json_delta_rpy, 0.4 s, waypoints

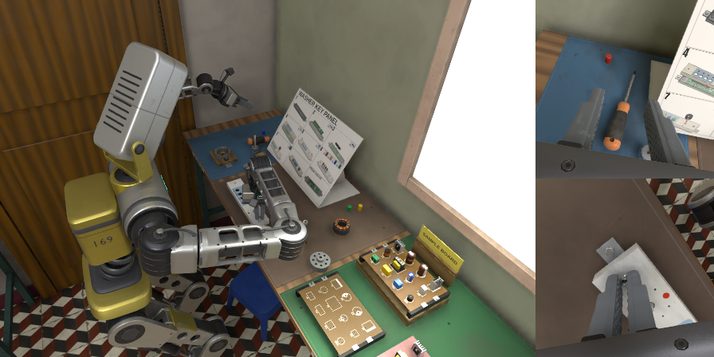R 393 -7 44, -2 -1 -100, -91 42 2, 7. L 559 458 200, 81 1 -59, 1 -100 -1, 40. Base. Camera 27 -795 932, 34 69 -64, 90 -45 0

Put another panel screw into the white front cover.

{"right": {"position": {"x": -0.3, "y": 0.2, "z": -5.6}, "rotation": {"roll": -0.1, "pitch": -0.2, "yaw": -2.0}, "grip": 0.00}, "left": {"position": {"x": 0.3, "y": 0.0, "z": -0.1}}}
